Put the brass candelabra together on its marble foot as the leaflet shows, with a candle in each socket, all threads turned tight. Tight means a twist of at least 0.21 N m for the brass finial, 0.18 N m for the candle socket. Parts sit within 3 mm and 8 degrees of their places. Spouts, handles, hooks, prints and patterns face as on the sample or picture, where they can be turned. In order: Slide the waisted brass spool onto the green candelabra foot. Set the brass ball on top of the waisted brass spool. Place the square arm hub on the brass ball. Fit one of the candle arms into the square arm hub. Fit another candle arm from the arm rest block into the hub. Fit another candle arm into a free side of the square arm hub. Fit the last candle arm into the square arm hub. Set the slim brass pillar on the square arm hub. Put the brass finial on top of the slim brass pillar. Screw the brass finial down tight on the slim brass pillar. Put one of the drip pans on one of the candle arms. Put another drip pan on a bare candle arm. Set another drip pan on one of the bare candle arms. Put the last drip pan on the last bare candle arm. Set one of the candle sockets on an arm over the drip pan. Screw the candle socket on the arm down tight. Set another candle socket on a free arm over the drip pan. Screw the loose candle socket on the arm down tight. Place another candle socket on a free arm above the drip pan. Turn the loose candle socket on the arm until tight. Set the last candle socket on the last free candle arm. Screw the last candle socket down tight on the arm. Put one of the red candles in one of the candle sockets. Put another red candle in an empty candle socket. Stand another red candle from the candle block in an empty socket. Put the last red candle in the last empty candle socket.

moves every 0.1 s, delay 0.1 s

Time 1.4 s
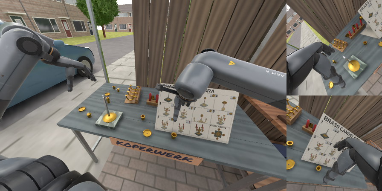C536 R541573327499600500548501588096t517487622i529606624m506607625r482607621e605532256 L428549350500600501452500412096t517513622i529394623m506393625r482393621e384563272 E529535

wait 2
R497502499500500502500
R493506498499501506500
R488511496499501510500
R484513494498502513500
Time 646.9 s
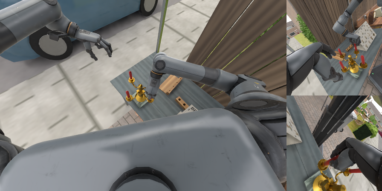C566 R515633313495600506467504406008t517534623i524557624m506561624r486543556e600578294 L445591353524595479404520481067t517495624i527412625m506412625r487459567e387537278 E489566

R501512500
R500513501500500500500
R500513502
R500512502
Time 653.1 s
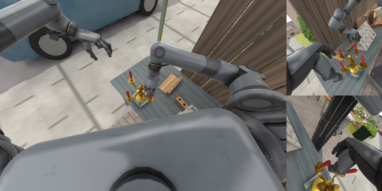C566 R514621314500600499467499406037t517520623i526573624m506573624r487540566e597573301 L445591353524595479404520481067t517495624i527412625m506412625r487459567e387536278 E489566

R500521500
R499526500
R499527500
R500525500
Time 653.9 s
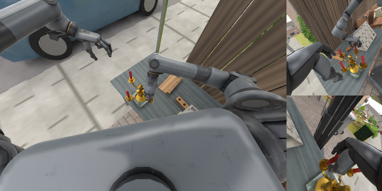C566 R514637314501600499468499405037t517520623i526573624m506573624r487540566e595579299 L445591353524595479404520481067t517495624i527412625m506412625r487459567e387536278 E489566

hold
Rt500502500i500498500m500498500
Rt500504500i500496500m500496500
hold
Rt500503500i500496500m500496500
Rt500503500i500496500m500496500
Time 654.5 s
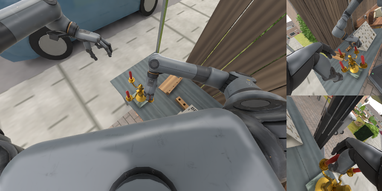C566 R514637314501600499468499405030t517523623i526570624m506570624r487540566e595579299 L445591353524595479404520481067t517495624i527412625m506412625r487459567e387536278 E489566

Ri500496500
Rt500503500i500496500m500496500
Rt500503500i500496500m500496500
Rt500503500i500496500
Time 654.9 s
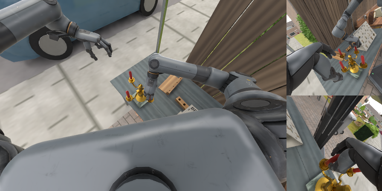C566 R514637314501600499468499405023t517526623i525565624m506566624r487540566e595579299 L445591353524595479404520481067t517495624i527412625m506412625r487459567e387536278 E489566

Rt500503500i500496500m500496500
Rt500503500i500496500m500496500
Rt500503500i500496500m500496500
Rt500504500i500501500m500496500
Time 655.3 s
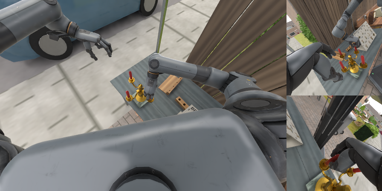C566 R514637314501600499468499405015t517529623i525561625m506561624r487540566e595579299 L445590353524595479404520481067t517495624i527412625m506412625r487459567e387536278 E489566

Rt500504499i500497499m500499499
Rt502516495i499491497m500494497r500500498
Rt502521492i499488496m500491495r500500497
Rt502520493
Rt502520493i499488496m500490496r500500497
Rr500500497
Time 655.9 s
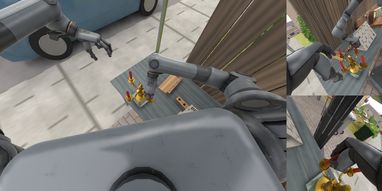C566 R514637314501600499468499405010t517533623i525559624m506559624r487540563e595579299 L445591353524595479404520481067t517495624i527412625m506412625r487459567e387536278 E489566

hold
Rr500500497
R500500499
R501503498501500501500
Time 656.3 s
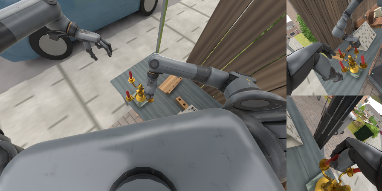C566 R514637314501600499468499405010t517532623i525559624m506558624r487540560e595579299 L445590353524595479404520481067t517495624i527412625m506412625r487459567e387536278 E489566

R503506497503500503500r500501498
R503508496504501503500t503522492m500490495
R503510496503501503500t503525491i499486495m500489495
R502509498502500502500t504527489i499485494m500487494r500501499
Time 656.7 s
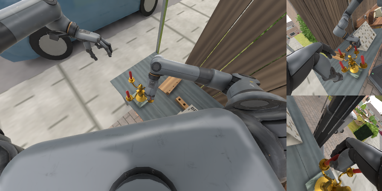C566 R515639313498600503467502406010t517532623i525559624m506558624r487541558e597579297 L445590353524595479404520481067t517495624i527412625m506412625r487459567e387537278 E489566

Rt504529488i499484494
R501507501r500501499
hold
hold
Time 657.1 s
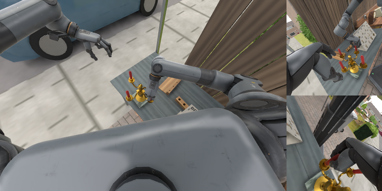C566 R515639312496600504468503405009t517533623i525559625m506558624r486542557e599579296 L445591353524595479404520481067t517495624i527412625m506412625r487459567e387537279 E489566

R500508501
R500510501
hold
hold
hold
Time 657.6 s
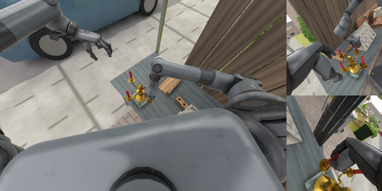C566 R515639313496600504468503405009t517533623i525559625m506558624r486542556e598579296 L445590353524595479404520481067t517495624i527412625m506412625r487459567e387537279 E489566

R500505503498500499500
R499501504497500498500
R498498504
R498496504498500498500
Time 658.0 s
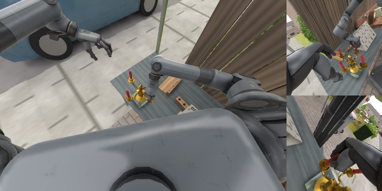C566 R515638313498600502468501405009t517533623i525559625m506559624r486542556e598579296 L445590353524595479404520481067t517495624i527412625m506412625r487459567e387537278 E489566

R499497502
hold
Rt503522492i499487495m500489495
Rt503519493i499489495m500490495
Rt502515495i499491497m500493497
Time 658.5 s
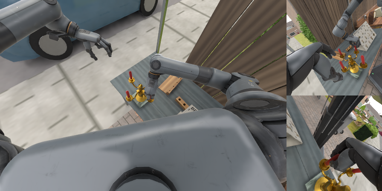C566 R515637313499600500468500405010t517533623i525559625m506559624r486542556e597579297 L445590353524595479404520481067t517495624i527412625m506412625r487459567e387536278 E489566

Rt501505499i500497499m500497499
Rt500499500i500501500m500501500
Ri500501500m500501500
Rt500499500i500502500m500502500
Rt500499500i500502500m500502500
Rt500495500i501507500m500506500r500499502
R500500500t500489500i501512500m500513500r500499505
Rt500491500i501510500m500511500r500499505
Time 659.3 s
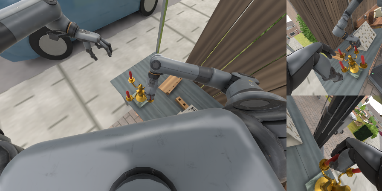C566 R515637313499600500468500405018t517529623i525564625m506563625r487542557e597579297 L445590353524595479404520481067t517495624i527412625m506412625r487459567e387536278 E489566

Rm500506500r500499506
Rr500499505
Rr500499504
hold
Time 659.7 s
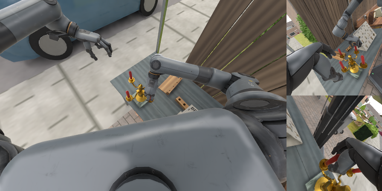C566 R515637313499600500468500405036t516521623i526573625m506573625r487541564e597579297 L445590353524595479404520481067t517495624i527412625m506412625r487459567e387536278 E489566

Rr500500501
Rr500500501
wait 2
R500492500
R500484500
R500477500
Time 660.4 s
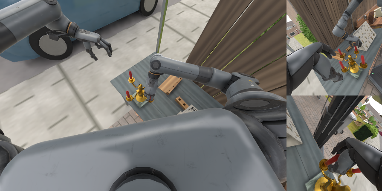C566 R515636313499600500468500405037t516520623i526573625m506573625r487540567e597578298 L445590353524595479404520481067t517495624i527412625m506412625r487459567e387536278 E489566

R501473500
R501470500
R501469503
R504465511
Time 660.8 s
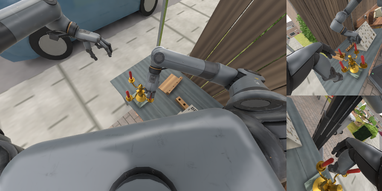C566 R515625313499600501468500405037t516520623i526574625m506573625r487540567e598575299 L445590353524595479404520481067t517495624i527412625m506412625r487459567e387536278 E489566

R506462519
R507461522
R508462522e500480511
R506468517
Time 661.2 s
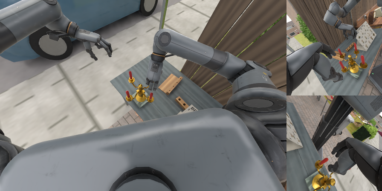C566 R517609320499600501468500405037t516520623i526574625m506573625r487540567e599568303 L445591353524595479404520481067t517495624i527412625m506412625r487459567e387537278 E489566

R504477511
R502488505
hold
R500500500
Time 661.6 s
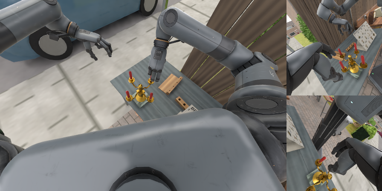C566 R519599325499600501468500405037t516520623i526574625m506573625r487540567e598563306 L445591353524595479404520481067t517495624i527412625m506412625r487459567e387537278 E489566

hold
hold
hold
hold
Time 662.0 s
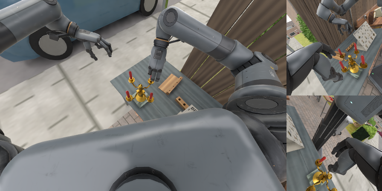C566 R519599325499600501468500405037t516520623i526574625m506573625r487540567e598563306 L445591353524595479404520481067t517495624i527412625m506412625r487459567e387536278 E489566

hold
hold
hold
hold
